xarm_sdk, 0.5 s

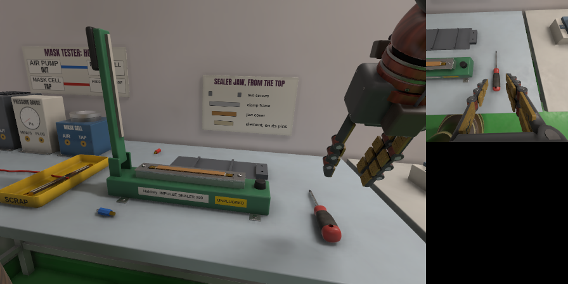R 312 -557 152, 53 -12 -84, -21 -98 1, 45. Base. Camera -34 -313 296, 96 -4 -29, -4 -100 3
arm.set_servo_cartesian([311.7, -556.9, 152.1, 179.6, -33.0, -11.9])
arm.set_gripper_position(291)
base.move(0.0, 0.0, 0.0)

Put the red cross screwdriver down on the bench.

finish()
